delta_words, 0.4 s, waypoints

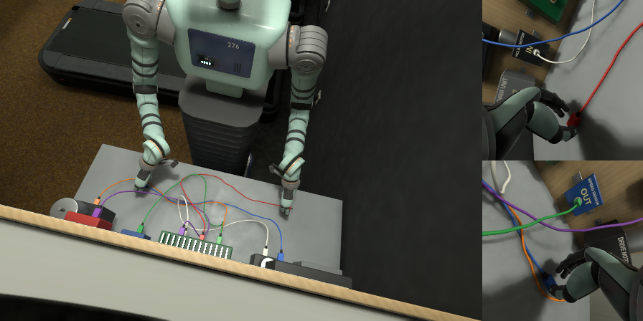R -297 928 307, -28 95 14, -42 0 -91, 21, tips 13 23 104, 20 57 105, 5 57 105. L 264 931 233, 30 95 -6, 22 0 98, 25, tips 13 -20 104, 20 -58 105, 5 -58 105. Base. Camera 960, 8 91 41, 100 -9 0

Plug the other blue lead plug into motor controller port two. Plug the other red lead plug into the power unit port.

R down 17 near 2 tipnear 1 cw 1 close 4t500503500i500497500m500496500 L down 14 tipaway 0 close 4t500497500i500503500m500503500 B500500500
